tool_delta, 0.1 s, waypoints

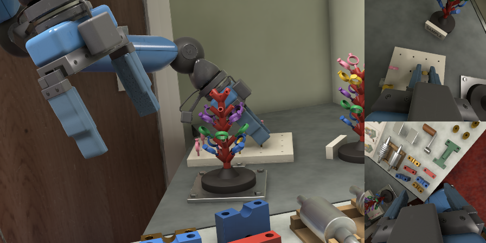R -84 137 582, 34 94 -1, -51 18 -84, 94. L 129 308 1070, 61 79 -11, -17 0 -99, 22. Base. Camera 350, -3 24 97, 99 11 0

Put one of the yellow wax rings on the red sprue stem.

L509501489499500501499 B500499500
